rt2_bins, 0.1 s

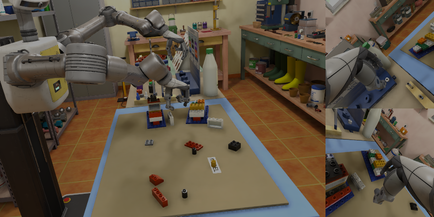R 645 -121 97, 1 0 -100, 86 51 1, 32, tips 14 18 124, 16 86 128, 6 47 81, -11 44 71. L 684 272 228, 0 0 -100, -98 21 0, 44, tips 14 -21 134, 26 -81 135, 7 -81 135, -11 -44 71. Base. Camera 575 -1170 520, 0 93 -37, 99 -4 -9

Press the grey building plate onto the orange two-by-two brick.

0 116 116 124 128 128 150 183 128 129 128 128 129 128 128 128 128 128 128 128 128 128 128 128 128 128 147 128 128 128 128 128 128 128 128 128 128 128 128 128 128 128
